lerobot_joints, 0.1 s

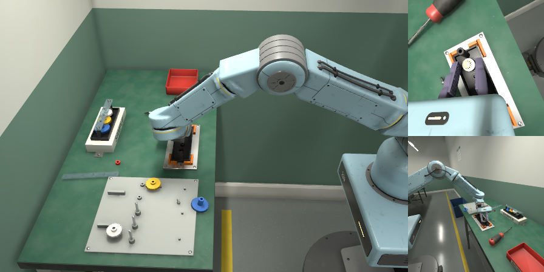R joints -5 59 -14 78 -60 73 -74, 642 -167 33, -19 -71 -68, -97 25 0, 29. Torso joints 438. Base. Camera 555 698 741, 3 -76 -65, -100 -4 0
{"j1.pos": -4.9, "j2.pos": 58.7, "j3.pos": -13.7, "j4.pos": 77.6, "j5.pos": -59.9, "j6.pos": 73.0, "j7.pos": -74.5, "grip.pos": 40, "t1.pos": 437.9, "forward.pos": 0.0, "left.pos": 0.0, "turn_left.pos": 0.0}

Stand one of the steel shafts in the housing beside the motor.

{"j1.pos": -5.1, "j2.pos": 56.9, "j3.pos": -12.3, "j4.pos": 78.8, "j5.pos": -59.5, "j6.pos": 71.2, "j7.pos": -75.0, "grip.pos": 40, "t1.pos": 438.0, "forward.pos": 0.0, "left.pos": 0.0, "turn_left.pos": 0.0}
